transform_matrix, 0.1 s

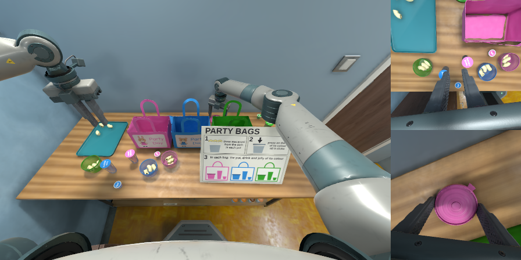R 789 -146 24, 0 0 -100, -49 -87 0, 91. L 498 382 288, 0 -1 -100, 15 -99 1, 26. Base. Head 0 49. Camera 135 2 658, 66 0 -75, 0 -100 0
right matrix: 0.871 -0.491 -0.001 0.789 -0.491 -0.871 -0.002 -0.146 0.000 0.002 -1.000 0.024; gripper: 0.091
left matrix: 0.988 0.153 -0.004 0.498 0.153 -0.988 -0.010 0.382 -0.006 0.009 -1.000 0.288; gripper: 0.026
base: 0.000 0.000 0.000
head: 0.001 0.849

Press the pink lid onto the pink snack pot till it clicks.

right matrix: 0.872 -0.490 -0.003 0.789 -0.490 -0.872 0.002 -0.146 -0.003 0.000 -1.000 0.077; gripper: 0.081
left matrix: 0.988 0.153 -0.004 0.498 0.153 -0.988 -0.010 0.382 -0.005 0.009 -1.000 0.288
